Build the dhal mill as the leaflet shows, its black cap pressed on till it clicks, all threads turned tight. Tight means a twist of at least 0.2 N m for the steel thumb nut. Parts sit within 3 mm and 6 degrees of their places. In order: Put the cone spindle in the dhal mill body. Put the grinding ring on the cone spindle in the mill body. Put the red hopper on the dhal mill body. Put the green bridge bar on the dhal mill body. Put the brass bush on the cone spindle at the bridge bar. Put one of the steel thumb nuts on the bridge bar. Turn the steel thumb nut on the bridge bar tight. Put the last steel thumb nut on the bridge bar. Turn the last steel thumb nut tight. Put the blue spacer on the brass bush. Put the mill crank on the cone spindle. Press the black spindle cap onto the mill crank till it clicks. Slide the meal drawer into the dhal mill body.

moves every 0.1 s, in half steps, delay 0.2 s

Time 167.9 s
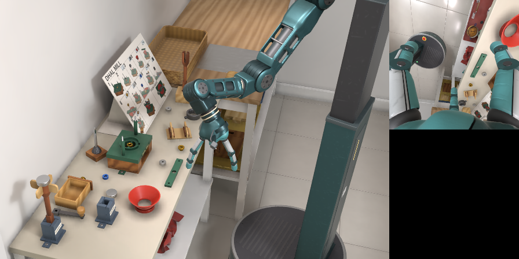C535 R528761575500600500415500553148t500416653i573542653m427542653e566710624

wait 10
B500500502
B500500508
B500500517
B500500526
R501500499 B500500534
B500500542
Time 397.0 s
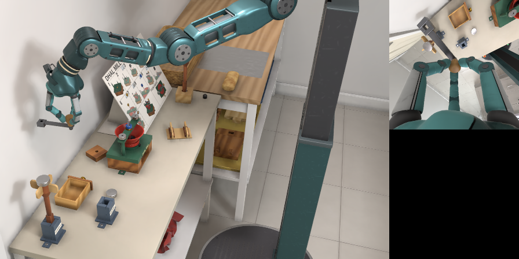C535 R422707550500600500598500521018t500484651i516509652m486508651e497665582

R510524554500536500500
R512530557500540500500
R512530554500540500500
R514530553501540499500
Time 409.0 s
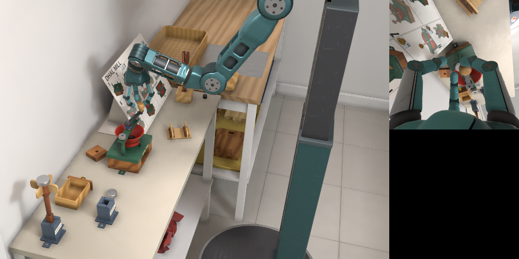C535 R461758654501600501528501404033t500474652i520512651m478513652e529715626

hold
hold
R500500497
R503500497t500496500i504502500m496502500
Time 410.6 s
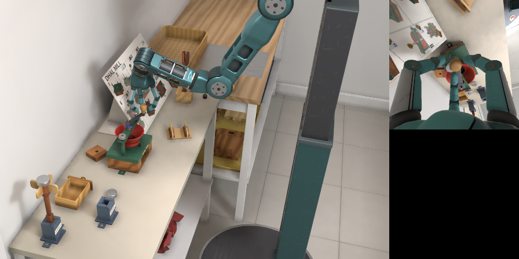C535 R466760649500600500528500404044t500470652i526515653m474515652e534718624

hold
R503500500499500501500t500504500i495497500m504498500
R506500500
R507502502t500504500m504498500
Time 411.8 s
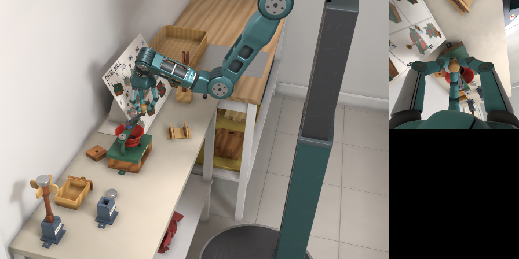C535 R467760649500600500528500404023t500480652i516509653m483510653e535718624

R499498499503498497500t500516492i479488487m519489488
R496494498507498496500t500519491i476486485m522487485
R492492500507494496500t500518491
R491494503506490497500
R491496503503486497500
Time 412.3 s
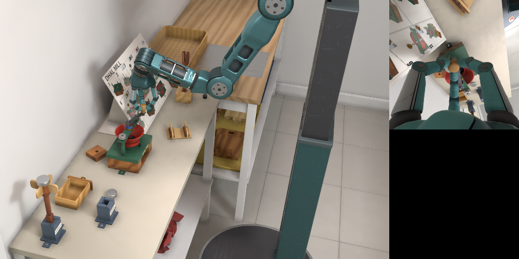C535 R466759648501600502529501404019t500482652i515508652m485509652e534718623

R490498504501486499500t500519490i476486484m523487485
R490498504500486500500t500521488i473484481m525485482
R491498505500486500500t500524486i471483478m528484479
R491498505501486501500t500525486i470482477m529483478
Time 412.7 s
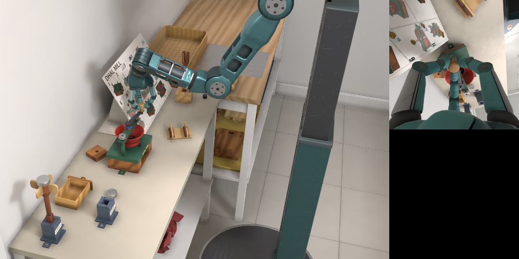C535 R464758649503600505537503407019t500482652i515508652m485509652e533717623

R490500504499486501500t500524486i470482477
R490500504499486501500i470482477
R490500504500486500500
R490500504500486500500
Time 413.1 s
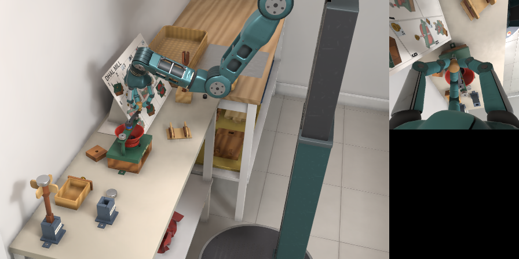C535 R462758650502600505546503411018t500482651i514508652m485509652e533717624

R490498504500488500500
hold
hold
R500500500
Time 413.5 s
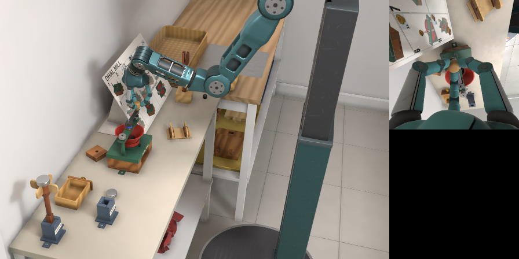C535 R460758651502600505554503416018t500482651i514508652m485509652e532717624

hold
hold
hold
R500500500499500501500
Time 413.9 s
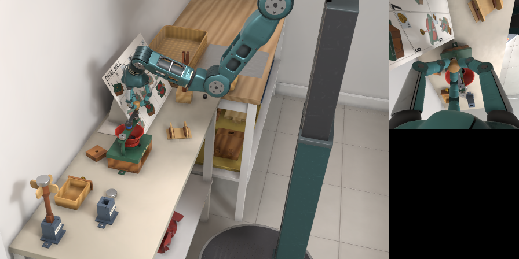C535 R460758651502600505555503416018t500482651i514508652m485509652e532717624

hold
R503502500497500500500
R503502500496502501500
R503502500
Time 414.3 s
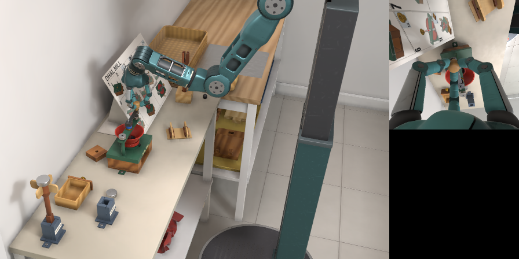C535 R460759651501600505555503416018t500482651i514508652m485509652e533717625

R501502501497502500500i470481477m529483478
R501502501497502500500i470481477
R501502501496502501500i470481478
Ri471481478
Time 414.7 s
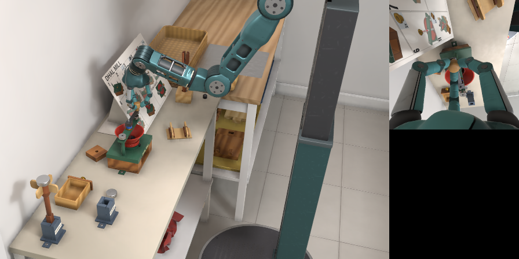C535 R461759651501600502554501416018t500482651i514508652m485509651e533717625

Ri471481478m529482478
Ri471481478
Ri471481478
Rt500519490i477485484m523486484
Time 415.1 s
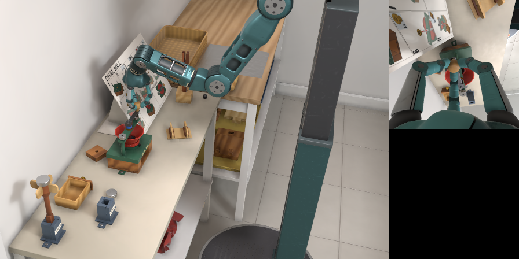C535 R461759651500600501553500415018t500482651i514508652m485509652e533717625

Rt500507497i492495496m508495496
Rt500499500i501500500m499500500
Rt500499500
Rt500499500i501501500m499501500
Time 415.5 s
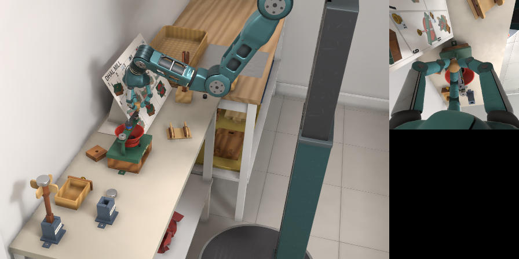C535 R461759651500600501553500415020t500481652i515509652m484509652e533717625

Rt500498500i501501500m499501500
Rt500495500i505503500m495503500
Rt500494500i506503500
Rt500496500
Rt500499500m498501500
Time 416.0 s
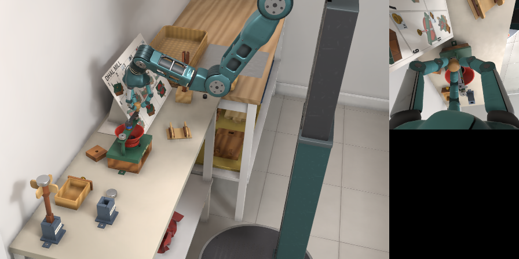C535 R461759651500600501553500415027t500477652i518510652m482511652e533717625

hold
hold
hold
R500498500
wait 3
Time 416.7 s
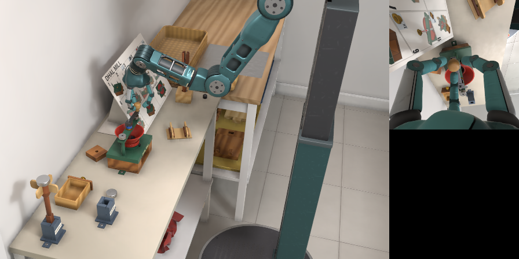C535 R461759651500600501553500415035t500474652i523513653m478513652e533717625

R500484500i499499500
R501468501t500506498i491495496m508495497
R507454504t500501500i498499500m501499500
R517452512500502500500t500504499i494496498m506497498
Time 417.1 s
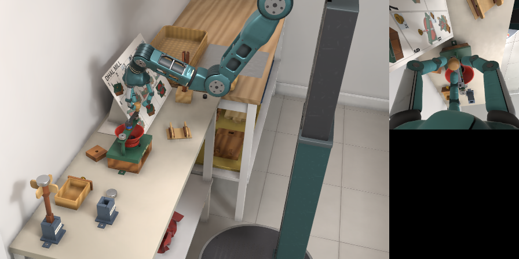C535 R461757651500600501553500415035t500474652i522513652m478513652e533717625

R537468528500504500500t500513495i484491492m516491492
R560492543501508499500t500500501i499499500m501499500
R576514558501510499500i507504503m494504503
R582524563500510500500
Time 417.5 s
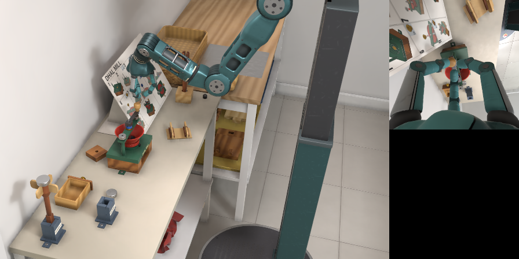C535 R466749655500600501552501414010t500484649i510506647m490506647e533717627

R583528568500510500500
R580528568500510500500
R577528570500510500500
R574528573500510500500
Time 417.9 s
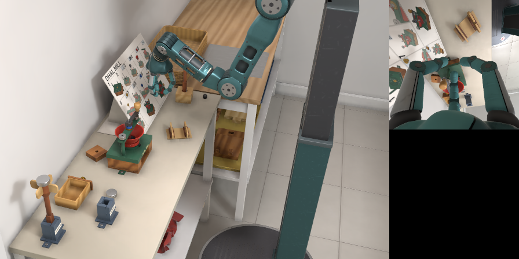C535 R481753666500600501546501411028t500477652i519511652m481511652e546722629

R570526577501510499500
R570528580501510499500
R567530583500510500500
R561530585500510500500
